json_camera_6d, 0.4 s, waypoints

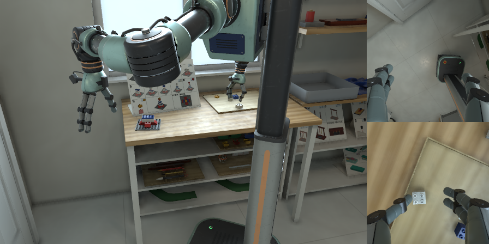R 311 -147 1804, -11 94 32, -66 -31 68, 59, tips 0 -39 145, 12 37 147, -12 38 147. L -255 -15 922, 1 90 43, 37 -40 84, 126, tips 0 75 145, 12 -74 147, -12 -74 147. Base. Camera 717, -1 -90 -43
{"right": {"position": [0.311, -0.147, 1.804], "rotation": [-0.740, 0.136, -0.658, -0.663, -0.314, 0.680], "gripper": 0.059, "thumb": [0.000, -0.039, 0.145], "index": [0.012, 0.037, 0.147], "middle": [-0.012, 0.038, 0.147]}, "left": {"position": [-0.255, -0.015, 0.922], "rotation": [-0.929, -0.150, 0.338, 0.370, -0.403, 0.837], "gripper": 0.126, "thumb": [0.000, 0.075, 0.145], "index": [0.012, -0.074, 0.147], "middle": [-0.012, -0.074, 0.147]}, "base": [0.000, 0.000, 0.000]}

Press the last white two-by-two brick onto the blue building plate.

{"right": {"position": [0.333, -0.141, 1.807], "rotation": [-0.719, 0.138, -0.681, -0.685, -0.306, 0.661], "gripper": 0.059, "thumb": [0.000, -0.039, 0.146], "index": [0.012, 0.038, 0.147], "middle": [-0.012, 0.038, 0.147]}, "left": {"position": [-0.253, -0.015, 0.922], "rotation": [-0.929, -0.152, 0.338, 0.370, -0.403, 0.837], "gripper": 0.126, "thumb": [0.000, 0.075, 0.145], "index": [0.012, -0.074, 0.147], "middle": [-0.012, -0.074, 0.147]}, "base": [0.000, -0.001, 0.000]}
